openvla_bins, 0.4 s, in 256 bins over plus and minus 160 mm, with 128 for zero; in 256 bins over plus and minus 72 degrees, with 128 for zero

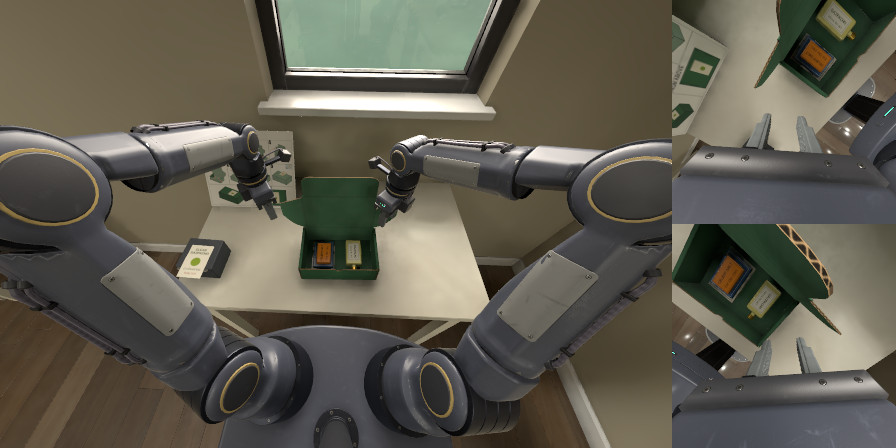R 146 -17 664, -5 56 83, 70 -57 43, 36. L -185 -40 644, 6 56 82, 49 70 -52, 36. Base. Head 3 54. Camera 749, 0 -59 -81

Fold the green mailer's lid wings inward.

152 88 127 130 93 82 82 144 98 145 129 152 160 84 128 128 128 128 128
